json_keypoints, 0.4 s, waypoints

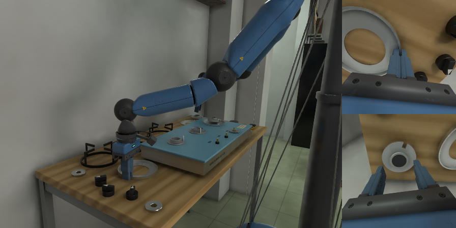R 561 -505 67, 14 1 -99, -6 100 0, 62. L 545 449 15, 0 0 -100, 4 100 0, 4. Base. Camera 143 1095 394, 35 -91 -22, -93 -36 2
{"right": {"points": [544.4, -505.5, 185.6, 563.2, -545.5, 66.8, 558.7, -464.1, 66.7]}, "left": {"points": [545.2, 449.0, 135.1, 545.6, 461.2, 15.1, 544.7, 437.2, 15.0]}, "base": [0.0, 0.0, 0.000]}

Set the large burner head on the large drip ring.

{"right": {"points": [544.5, -505.4, 185.6, 563.3, -545.5, 66.8, 558.8, -464.1, 66.7]}, "left": {"points": [547.3, 460.7, 186.9, 547.8, 471.2, 66.9, 547.1, 451.2, 66.8]}}
